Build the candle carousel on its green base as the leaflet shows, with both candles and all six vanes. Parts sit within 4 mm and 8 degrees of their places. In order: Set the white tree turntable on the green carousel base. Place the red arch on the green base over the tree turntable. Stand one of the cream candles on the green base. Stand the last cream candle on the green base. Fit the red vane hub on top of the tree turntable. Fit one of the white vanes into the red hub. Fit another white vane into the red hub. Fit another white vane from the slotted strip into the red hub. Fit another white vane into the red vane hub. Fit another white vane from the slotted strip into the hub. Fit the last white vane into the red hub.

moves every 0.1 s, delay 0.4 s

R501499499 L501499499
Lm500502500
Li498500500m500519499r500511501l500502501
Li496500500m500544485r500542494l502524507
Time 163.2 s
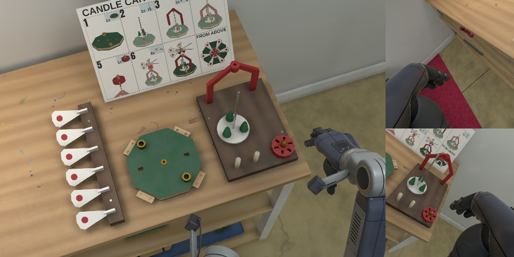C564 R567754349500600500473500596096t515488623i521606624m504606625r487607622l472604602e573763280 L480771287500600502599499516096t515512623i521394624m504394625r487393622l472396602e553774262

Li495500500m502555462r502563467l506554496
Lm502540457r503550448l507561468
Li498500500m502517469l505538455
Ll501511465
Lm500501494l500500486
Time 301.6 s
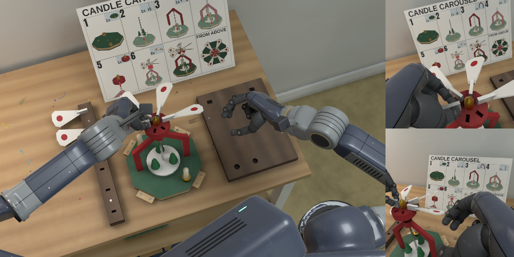C564 R520759379433574489469486594029t515525624i524569625m506569625r490540566l479539559e630739321 L468766383545589511537493407000t516461624i516443626m506457567r490459559l479459554e395711300

L500501498502499501500
L500503497503499501500
L500504497504500500500
L500504497504501500500
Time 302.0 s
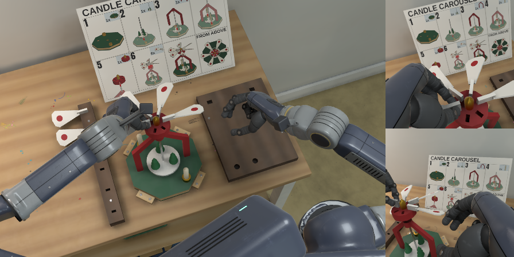C564 R520759379433574489469486594029t515525624i524569625m506569625r490540566l479539559e630739321 L468766383545589511537493407000t516461624i516443626m506457567r490459559l479459554e395711300

L500502499502507500500
L498499503501514499500e496503493
L498499505501518499500
L498499505501518499500
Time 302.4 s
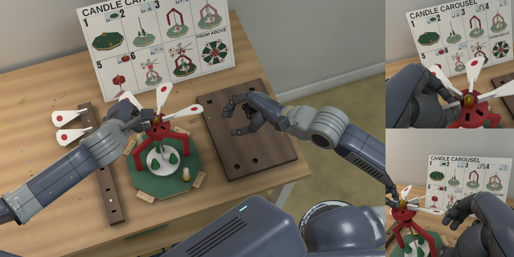C564 R520759379433574489469486594029t515525624i524569625m506569625r490540566l479539559e630739321 L468768383544589515537497407000t516461624i516443626m506457567r490459559l479459554e395712300

L499499505501518499500
L499499505501518499500
L500500505501519499500e500524506
L501500504501519499500
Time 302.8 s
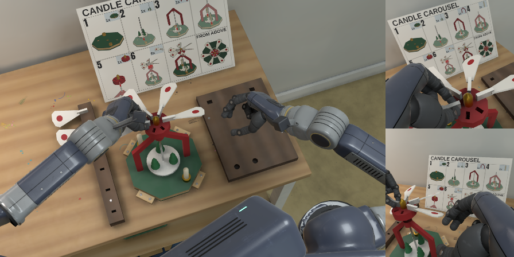C564 R520759379433574489469486594029t515525624i524569625m506569625r490540566l479539559e630739321 L467768384547588507517499401000t516461624i516443626m506457567r490459559l479459554e393714298

L501499504501519499500
L501500504501518499500
L502500505501518499500
L502500504500519499500
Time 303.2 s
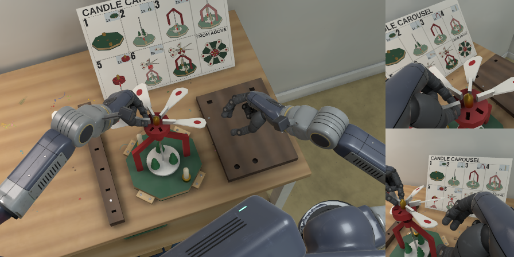C564 R520759379433574489469486594029t515525624i524569625m506569625r490540566l479539559e630739321 L467768386549587494490499401000t516461624i516443626m506457567r490459559l479459554e392723299

L503499504500519499500e514508521
L503500504501518499500
L503500503501518499500
L503500503501517499500
